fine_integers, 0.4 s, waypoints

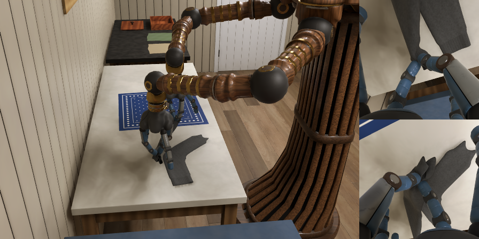R 609 105 915, 1 0 -100, -53 85 0, 0, tips 0 -10 179, 116 0 177, -1 10 178, -116 0 177. L 675 393 917, 1 1 -100, -89 -46 -2, 0, tips 0 9 180, 116 0 177, 0 -10 179, -116 0 177. Base. Camera 588 1584 1689, 0 -88 -47, -100 0 0
60918,10520,91513,-8624,30151,18,28,0,-953,17895,11572,2,17732,-69,1035,17829,-11573,2,17732,67509,39313,91713,-26750,16208,-104,0,0,938,17956,11572,-1,17679,4,-963,17891,-11581,-1,17707,0,0,0

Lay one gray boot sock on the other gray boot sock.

54411,13239,87931,-8748,30217,-10,0,0,-123,17421,11564,2,17738,45,-208,17128,-11562,2,17740,60741,41982,88023,-26909,16190,-32,0,0,-121,17353,11562,0,17687,1,331,17173,-11560,1,17648,-4,-10,-2
